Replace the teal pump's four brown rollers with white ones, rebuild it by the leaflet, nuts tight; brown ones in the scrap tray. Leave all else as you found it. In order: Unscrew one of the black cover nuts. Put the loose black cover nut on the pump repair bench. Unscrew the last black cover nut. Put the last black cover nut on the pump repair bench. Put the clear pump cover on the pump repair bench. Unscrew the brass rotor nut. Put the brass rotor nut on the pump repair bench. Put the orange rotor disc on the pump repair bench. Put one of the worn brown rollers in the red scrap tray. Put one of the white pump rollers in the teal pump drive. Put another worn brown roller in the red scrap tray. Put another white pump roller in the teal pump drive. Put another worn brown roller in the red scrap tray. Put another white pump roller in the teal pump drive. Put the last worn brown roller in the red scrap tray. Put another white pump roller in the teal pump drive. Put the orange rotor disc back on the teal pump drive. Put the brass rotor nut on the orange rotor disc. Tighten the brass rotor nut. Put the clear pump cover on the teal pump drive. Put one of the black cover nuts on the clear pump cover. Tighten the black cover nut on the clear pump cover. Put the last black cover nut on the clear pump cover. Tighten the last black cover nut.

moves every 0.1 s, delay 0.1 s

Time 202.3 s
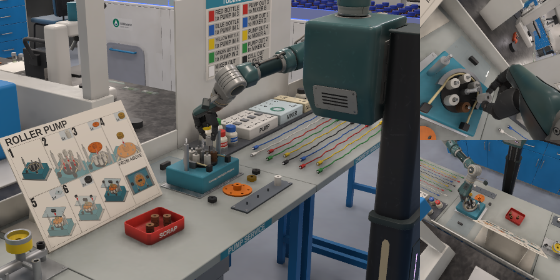C520 R498663705514597518419500559007t515532624i515562625m506545563r489542556l478541551e583600722

R501505498
R501506498
R500506498
R500505499
R500505499
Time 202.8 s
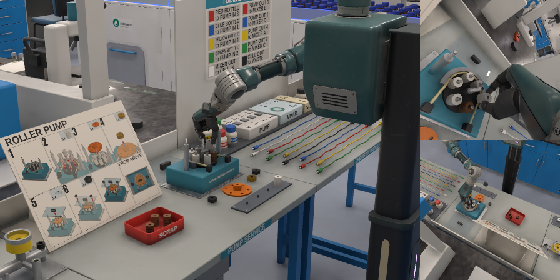C520 R498666705514597518419500559007t515532624i515562625m506545563r489542556l478541551e583601722

R501505499
R500505498
R500505498
R500505499
R500506499
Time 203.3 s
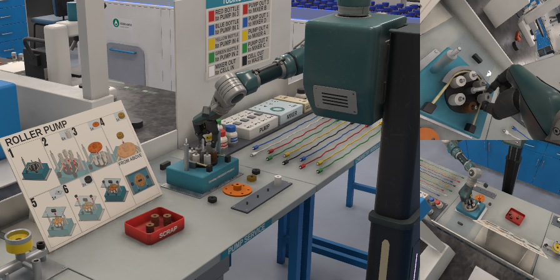C520 R498668705514597518419500559007t514532624i515562625m506545563r489542556l478541551e583602722

R500505499
R500505498t503514496r500501500
R500505499
R500506498
R500505498
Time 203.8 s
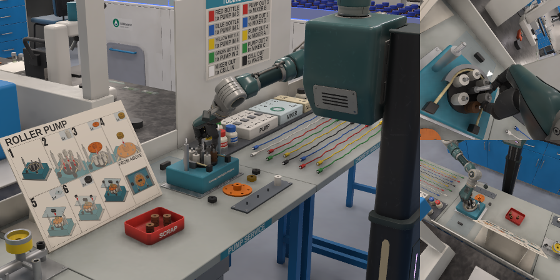C520 R498671705514597518419500559007t515531624i515561625m506545563r490543556l478541551e583604721

R500503498
R500499499
hold
hold
hold
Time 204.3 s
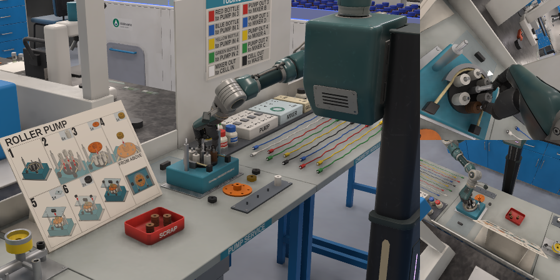C520 R498672705514597518419500559007t515531624i515561625m506545563r490543556l478541551e583604721

hold
R500500498
Rt501509498i501491498
Rt500502500i500498500
Rt500499500i500501500
Rt500499500i500501500
Rt501498500i500502500
Rt501498500i500503500
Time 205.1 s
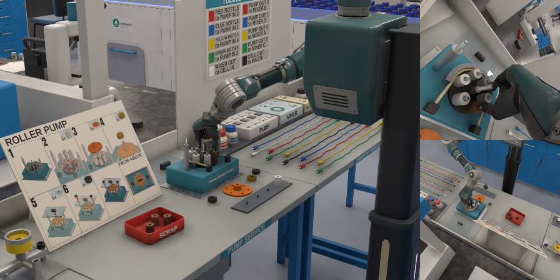C520 R498672705514597518419500559009t514529625i515562625m506545563r490543556l478541551e583604721

Rt501495500i500506500m500500502r500499502l500499501
Rt501494500i500508500m500498506r500498504l500499504
Ri499508500m500499504r500499503l500499503
Rt502496500i500507500m500499507r500499507l501499506
R500499498m500500505l501499504
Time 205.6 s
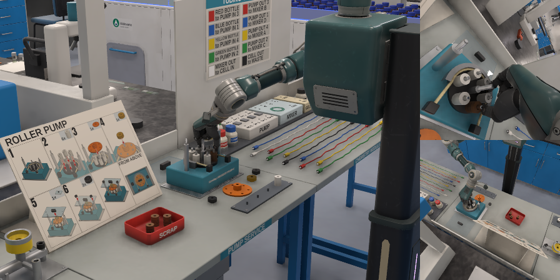C520 R498672705514597518419500559017t514524624i515570625m506544568r490541560l478540554e583605721

R501498499m500500505l501499504
R502495500r500500502
R501487500500500501500t502499500i500499500m500500502
R501481499t501500500
R501481498500503501500t500502500i500497500
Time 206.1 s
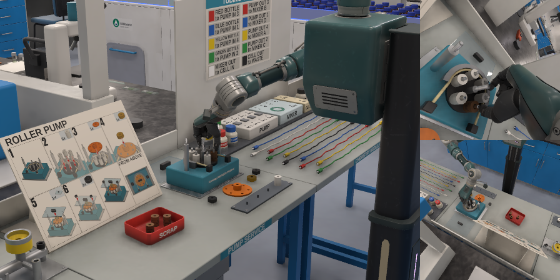C520 R498669705513598518419500559020t516522624i515572625m507544574r490541566l479539559e584604721

R501485497499507501500t499503500
R501490496498515502500t499504500i500496500
R502492494497522503500t499500500i500501500
R504495491496530505500t500504499i500496499m500500499e486509493
R504494490496535507500t500501500i500498500m499500500e484510491
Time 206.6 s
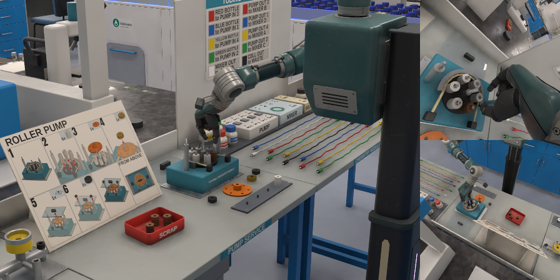C520 R499663704513599511435500576016t515525624i515570625m507544574r490541566l479539559e582604721

R505495489497539508500t500504500i500497500e483514489
R505496489498539507500t501507499i501493499m500500498r500500498l500501498e483517487
R505498490499535507500t500499500i500499500m500500501r500500501l500500501e485517487
R504500491500529506500l500500501e488513489
R504503494500521504500i499503501e490505493
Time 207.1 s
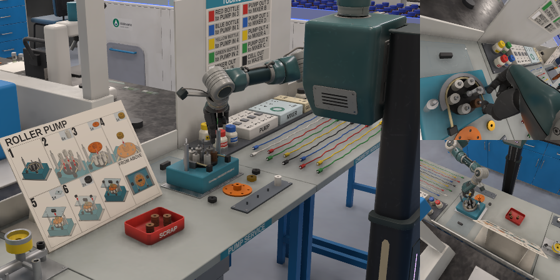C520 R501662699503600500493500600009t516530624i516564625m506543573r490541565l478539559e574610715

R502506495500514502500e492499497
R501511498501507501500e496500498
R501513498e499503498
R501509499
hold
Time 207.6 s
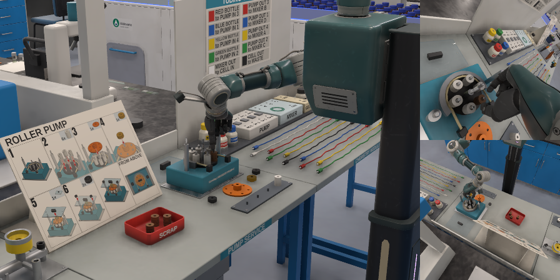C520 R502666697500600500510500599013t515527624i515567625m506543574r490541566l478539560e571612713

R500500498
hold
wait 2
R500505499
R500511499
R501514499
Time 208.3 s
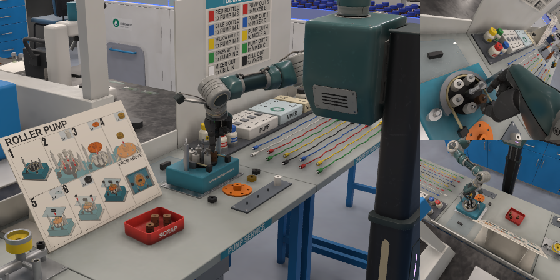C520 R502667697500600500510500600013t515527624i515567625m506543574r490541566l478539560e571613713

R501512499
R501508499
hold
hold
Rt500502500i500497500
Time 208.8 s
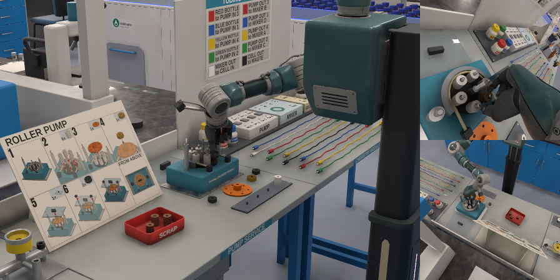C520 R502672697500600500510500600013t515527624i515567625m506543574r490541566l478539560e572615712

Rt500504500i500495500
R500499499t500504500i500495500
Rt500504500i500495500
Rt500503500i500499500
Ri501495498m500500499r500500499
Rt500507498i501490497m500500497r500500497l501500498
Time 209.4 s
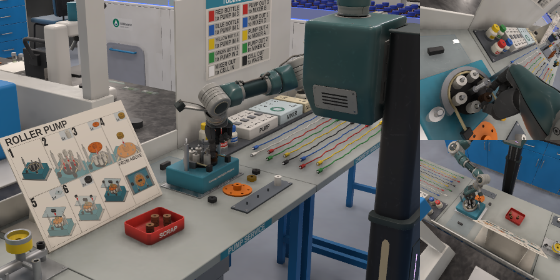C520 R502672698500600500510500600008t515530624i515563626m506543575r490541566l478539560e572615712

Rt501512496i502486495
Rt501513496m500500497r500500497l501500497
Rt501513496i502486496m500500497r500500497
Rm500500497l501500497
Rm500500497r500500497
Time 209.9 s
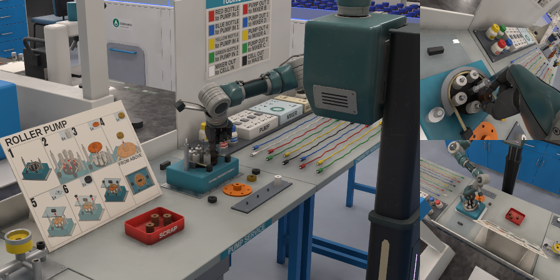C520 R502672698500600500510500599006t515531624i515561625m506544571r490541563l479539557e572615712

Rm500500497l500500498
Rm500500497r500501497l500500498
R500494498
R500486498m500500497r500501497l500501498
R500477498e499487507
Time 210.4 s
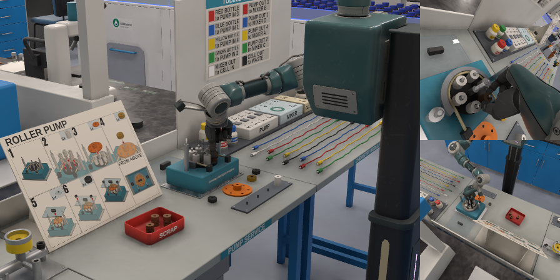C520 R502672698500600501510499599006t515531624i515561626m506544567r490541559l479539553e572615712

R500472499499500500500e496479509
R499474497499499500500m500501498r500501499l500501499e495477509
R498482493500498500500e494482505
R495492485500494500500e490484502
R490498476500489500500e483481499
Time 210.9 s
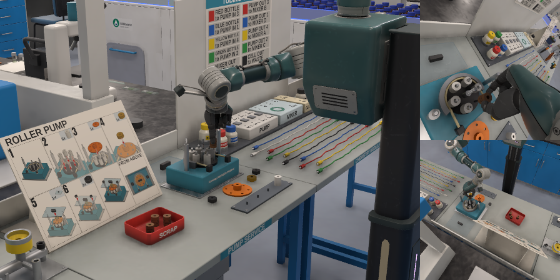C520 R501660696500600500508500600007t515531624i515561626m506545563r490542557l478541551e568605715

R485502466500484500500e478485494
R481504456500479500500e475493488
R478507449500476500500e474501484
R477508446500474500500e473503481
R476509445500474500500e473504479
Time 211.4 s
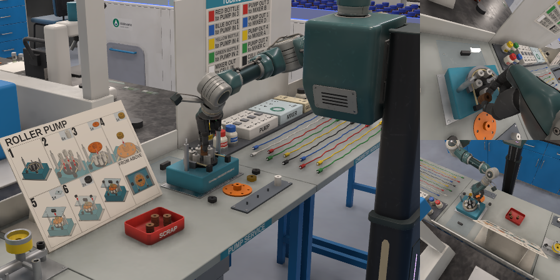C520 R494662679500600500479500598007t515531624i515561626m506545563r490542557l478541551e559601711

R476509445500474500500e474503478
R476510445499474500500
R477510445499474500500
R477511445500474500500
R476511445500474501500
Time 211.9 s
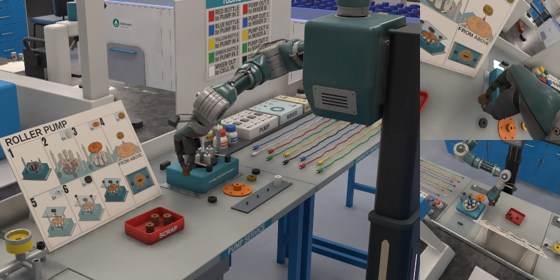C520 R482667652500600500439500579007t515531624i515561626m506545563r490542557l478541551e545604699

R476511445500474501500
R477512446499474500500
R479513449499475500500
R481513455499478500500e492517474
R485513465500483501500e499524478
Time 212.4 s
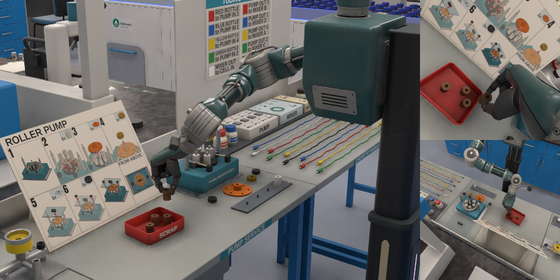C520 R470673623501600500409500541007t515531624i515561626m506545563r490542557l478541551e535609682

R490513476500489501500e505526483
R495510487499494501500e506519490
Re504510496
R500501499
hold
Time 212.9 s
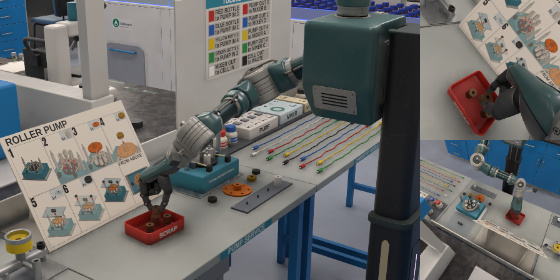C520 R466678614500600500404500527007t515531624i515561626m506545563r490542557l478541551e536616677

hold
hold
R501500500
R502500500
hold
R501500500
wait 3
R500508501501499500500e505510497
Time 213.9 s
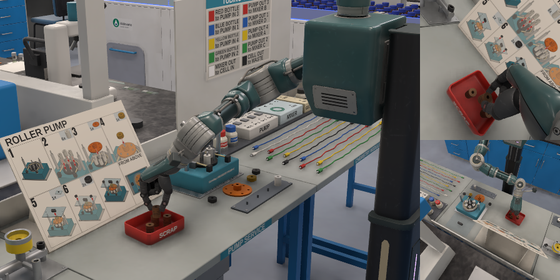C520 R466678614500600499404500527007t515531624i515561626m506545563r490542557l478541551e537616677

R499516502e510519495
R500522501e513525492
R501520500e513524491
R501517499e511519492
R501512499e508513494
